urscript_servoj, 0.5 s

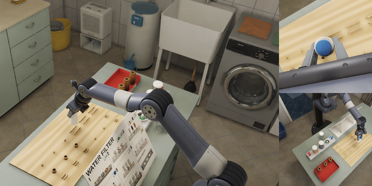R joints 9 67 35 0 53 0, 795 -116 166, 42 -7 -90, -16 -99 0, 37. Torso joints 592. Base. Camera 150 755 1198, 27 -72 -64, -90 -43 10
servoj([0.1577, 1.1684, 0.6084, -0.0001, 0.9184, 0.0062])
rq_move(170)
set_torso([0.592])
set_base([0.000, 0.000, 0.0000])

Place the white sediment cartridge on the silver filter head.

servoj([0.3274, 1.1465, 0.6195, -0.0039, 0.9232, 0.0099])
rq_move(255)
